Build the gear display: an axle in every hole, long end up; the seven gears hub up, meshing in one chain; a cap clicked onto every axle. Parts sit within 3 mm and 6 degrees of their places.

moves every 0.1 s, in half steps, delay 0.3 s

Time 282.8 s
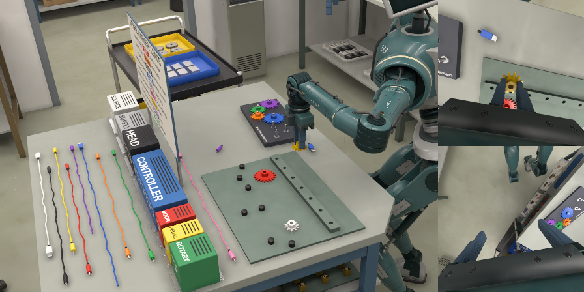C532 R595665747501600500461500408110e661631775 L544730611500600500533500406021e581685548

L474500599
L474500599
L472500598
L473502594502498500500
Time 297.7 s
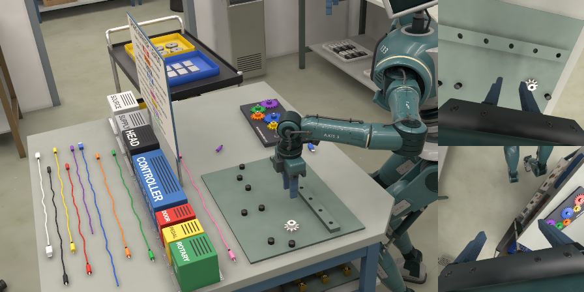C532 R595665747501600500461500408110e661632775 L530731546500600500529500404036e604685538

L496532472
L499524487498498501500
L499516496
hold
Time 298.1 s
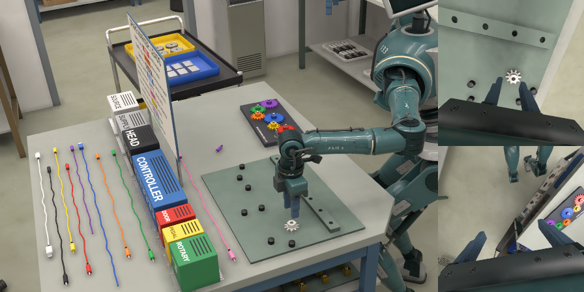C532 R595665747501600500461500408110e661632775 L529736532501600501531501405036e604684538

hold
hold
hold
hold
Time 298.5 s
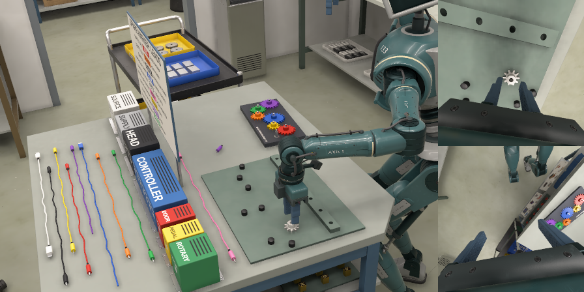C532 R595665747501600500461500408110e661632775 L529739531500600500531500405036e604684538

L500512500
L500524500
L500528498
L500526500
Re502500500 L500520500e500508500
L500514500
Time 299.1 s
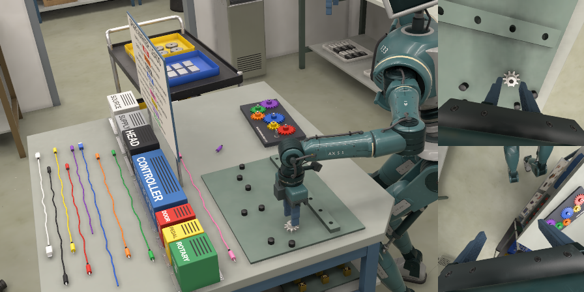C532 R595665747501600500461500408110e661632775 L529742531500600500531500405036e604684538

L500506500
hold
L502502500500500498464
hold
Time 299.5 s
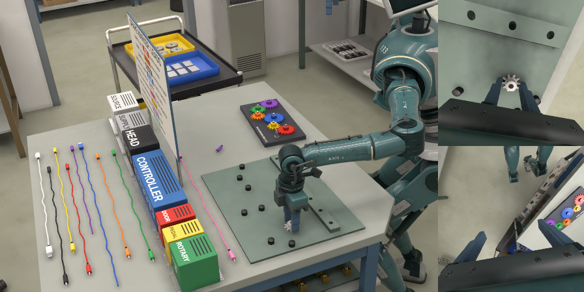C532 R595665747501600500461500408110e661631775 L529746531500600500531500405036e603685538

hold
hold
hold
hold
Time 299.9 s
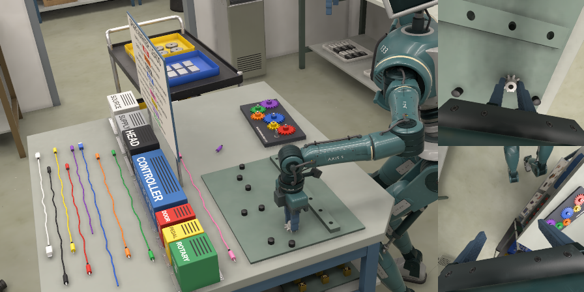C532 R595665747501600500461500408110e661631775 L529746531500600500531500405021e603685538

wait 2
L500484500
L499462504
L499444514
L499438529500502500500
L501444556500504500500
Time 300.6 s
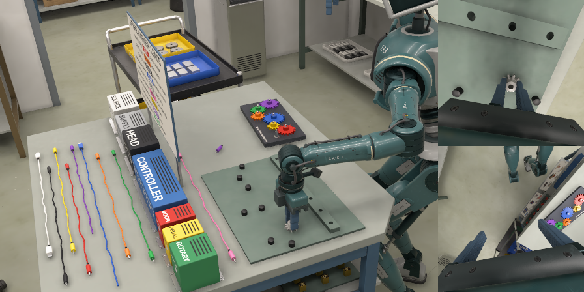C532 R595665747501600500461500408110e661631775 L529745531501600500531500405020e603685538

L501458581500506500500
L501476597
L501492605502504500500
L502500610502506500500
